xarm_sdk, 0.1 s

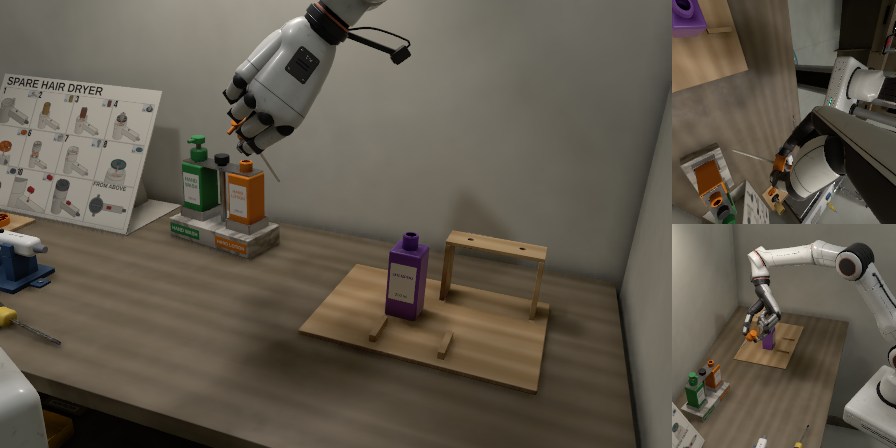R 616 173 1085, 3 80 -59, -78 -35 -52, 13, tips 22 42 177, 22 89 178, 10 63 90, -14 60 80, -31 59 73. Base. Camera 61 -552 1306, 67 65 -37, 71 -71 4
arm.set_servo_cartesian([616.5, 173.2, 1085.2, -138.7, 37.8, -37.2])
arm.set_gripper_position(83)
arm.move_thumb(21.5, 41.5, 176.6)
arm.move_index(21.8, 89.1, 178.1)
arm.move_middle(9.7, 63.3, 89.8)
arm.move_ring(-14.2, 60.1, 80.0)
arm.move_little(-31.1, 59.2, 72.6)
base.move(0.0, 0.0, 0.0)

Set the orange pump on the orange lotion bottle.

arm.set_servo_cartesian([639.8, 220.1, 1096.5, -145.5, 49.3, -53.0])
arm.set_gripper_position(0)
arm.move_thumb(22.4, 51.6, 174.4)
arm.move_index(23.1, 79.6, 175.8)
arm.move_middle(9.7, 63.5, 89.9)
arm.move_ring(-14.3, 60.4, 79.6)
arm.move_little(-30.2, 58.6, 72.5)
base.move(-0.1, 0.2, 0.0)
